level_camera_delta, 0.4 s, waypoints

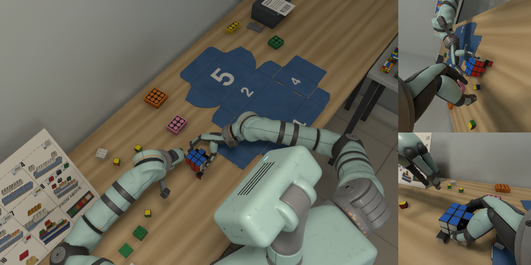R -11 1146 633, -43 71 -55, -78 0 62, 50, tips 13 7 104, 20 69 105, 5 69 105. L -92 1082 580, -22 94 25, -75 0 -66, 18, tips 13 -18 104, 13 -61 106, 6 -37 62. Base. Camera 1185, -1 84 54, 100 1 0

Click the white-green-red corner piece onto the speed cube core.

R502504482507500501485t505548482i497474494m499476492 L500500500500500500501t500500500i500501500m499500500 B500500500
